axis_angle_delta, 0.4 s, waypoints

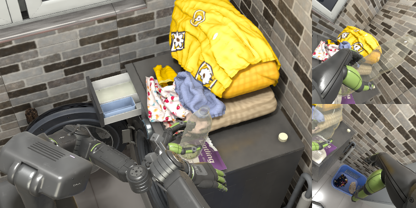R 427 6 264, 0 0 -100, 100 0 0, 96, tips 15 -12 123, 21 106 124, 4 106 125, -13 107 122, -28 104 102. L 519 199 200, 98 -18 -10, -20 -97 -16, 63, tips 16 -10 125, 21 -87 125, 4 -87 125, -13 -88 121, -27 -89 109. Camera 35 -578 1483, 26 57 -78, 91 -41 0

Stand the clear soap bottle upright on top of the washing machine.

right position: 0.0 0.0 0.0; rotation: 0.74 -0.62 0.26 0.1
left position: 14.5 -1.2 -0.2; rotation: -0.83 -0.45 0.34 6.5; gripper: 4.8; thumb: 0.0 -2.2 -0.2; index: 0.0 1.1 0.0; middle: 0.0 0.6 0.0; ring: 0.1 0.3 0.0; little: 0.0 -0.1 0.0
